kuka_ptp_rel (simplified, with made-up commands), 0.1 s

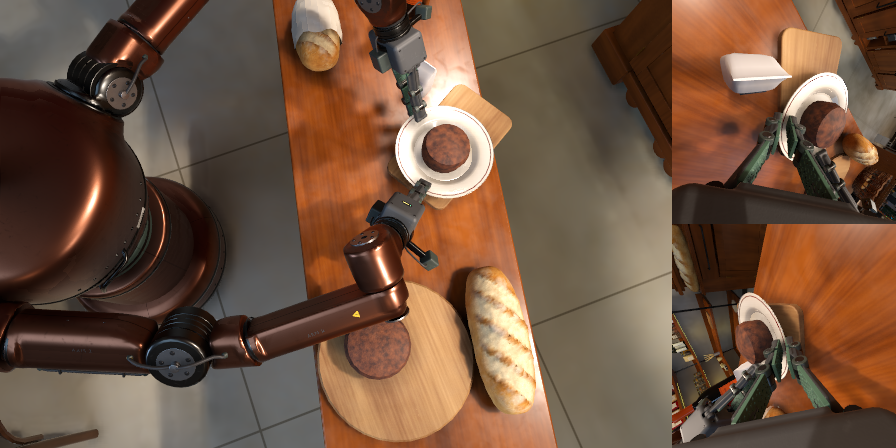R joints 105 5 -38 32 -94 66 44, 755 332 60, 11 73 -67, -3 -68 -74, 8. L joints 39 96 -8 85 -74 74 64, 680 487 63, 47 -23 -85, 73 -45 52, 11. Torso joints 147. Camera 729 3 999, -10 21 -97, 91 42 0

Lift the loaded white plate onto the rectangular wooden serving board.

R: PTP_REL {A1 -0.41, A2 0.05, A3 -0.12, A4 0.24, A5 -0.05, A6 -0.20, A7 -0.10}
R: GRIP(0.4)
L: PTP_REL {A1 -0.21, A2 -0.13, A3 -0.07, A4 0.19, A5 -0.15, A6 -0.32, A7 0.09}
L: GRIP(0.0)
